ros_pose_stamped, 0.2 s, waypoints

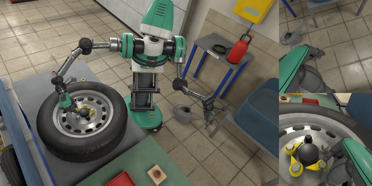R 518 -541 188, -1 41 -91, 100 8 2, 12, tips 16 27 124, 15 62 125, 7 46 62, -10 43 56, -22 42 51. L 618 372 131, 55 -10 -83, 55 -70 46, 96, tips 15 12 123, 21 -106 124, 4 -106 125, -13 -107 122, -28 -104 102. Base. Camera 1251 -294 1185, -66 14 -74, 8 99 11
right_pose: {position: {x: 0.5182, y: -0.5410, z: 0.1883}, orientation: {x: -0.660, y: -0.721, z: -0.150, w: 0.147}}
right_gripper: {position: 0.0120}
right_thumb: {thumb_x: 0.0162, thumb_y: 0.0267, thumb_z: 0.1241}
right_index: {index_x: 0.0154, index_y: 0.0618, index_z: 0.1252}
right_middle: {middle_x: 0.0066, middle_y: 0.0456, middle_z: 0.0622}
right_ring: {ring_x: -0.0104, ring_y: 0.0429, ring_z: 0.0556}
right_little: {little_x: -0.0219, little_y: 0.0419, little_z: 0.0506}
left_pose: {position: {x: 0.6179, y: 0.3724, z: 0.1314}, orientation: {x: 0.887, y: 0.356, z: 0.250, w: 0.157}}
left_gripper: {position: 0.0960}
left_thumb: {thumb_x: 0.0151, thumb_y: 0.0120, thumb_z: 0.1231}
left_index: {index_x: 0.0211, index_y: -0.1057, index_z: 0.1242}
left_middle: {middle_x: 0.0040, middle_y: -0.1062, middle_z: 0.1253}
left_ring: {ring_x: -0.0125, ring_y: -0.1069, ring_z: 0.1215}
left_little: {little_x: -0.0281, little_y: -0.1044, little_z: 0.1022}
base: {forward: 0.0000, left: 0.0000, turn_left: 0.000}

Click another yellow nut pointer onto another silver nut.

right_pose: {position: {x: 0.5176, y: -0.5417, z: 0.1858}, orientation: {x: -0.660, y: -0.721, z: -0.151, w: 0.148}}
right_gripper: {position: 0.0000}
right_thumb: {thumb_x: 0.0202, thumb_y: 0.0645, thumb_z: 0.1072}
right_index: {index_x: 0.0235, index_y: 0.0230, index_z: 0.1035}
right_middle: {middle_x: 0.0065, middle_y: 0.0457, middle_z: 0.0623}
right_ring: {ring_x: -0.0106, ring_y: 0.0428, ring_z: 0.0553}
right_little: {little_x: -0.0214, little_y: 0.0420, little_z: 0.0509}
left_pose: {position: {x: 0.6181, y: 0.3717, z: 0.1317}, orientation: {x: 0.887, y: 0.356, z: 0.250, w: 0.156}}
base: {forward: 0.0000, left: -0.0001, turn_left: 0.000}
